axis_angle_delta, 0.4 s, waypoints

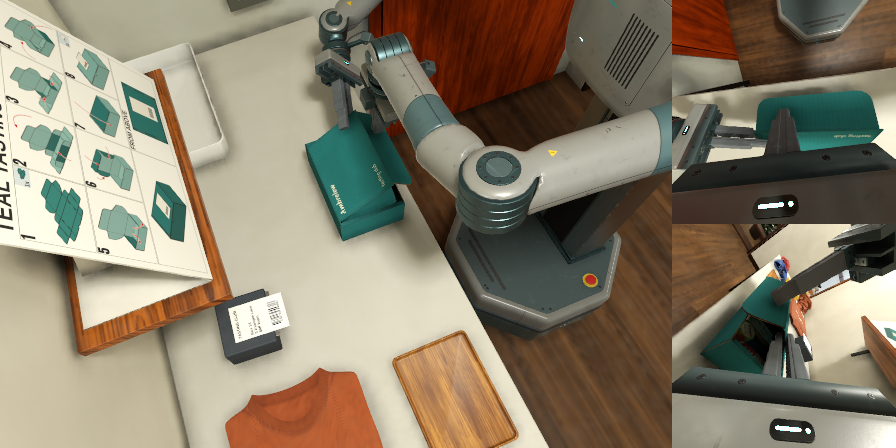R 574 -219 936, 26 94 -24, 60 4 80, 7. L 515 -170 956, 0 -18 -98, 0 98 -18, 0. Base. Camera 805 488 1887, -11 -45 -89, -93 36 -7

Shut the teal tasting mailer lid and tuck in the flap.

right position: -0.7 0.0 -0.8; rotation: 0.20 -0.98 -0.05 6.5; gripper: 0.0
left position: 1.1 0.1 -2.8; rotation: 0.59 0.78 0.21 0.4
base: 0.0 0.0 0.0
